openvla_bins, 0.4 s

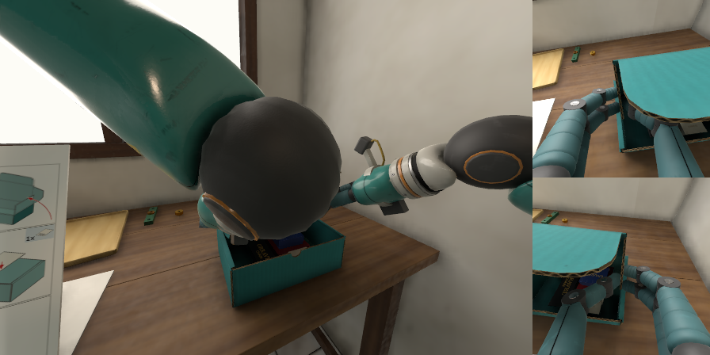R 138 48 381, -39 31 87, 86 -22 46, 0, tips 0 -8 143, 12 9 145, -12 7 145. L -63 68 310, -28 31 91, 96 6 27, 0, tips 0 7 145, 12 -10 147, -12 -7 145. Base. Head -4 14. Camera 282, 0 -97 -24

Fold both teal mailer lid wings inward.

133 142 126 156 109 103 1 128 128 128 128 127 127 128 129 129 127 143 124 132 145 166 0 128 128 128 128 127 128 128 128 128 128 128 128 128 128
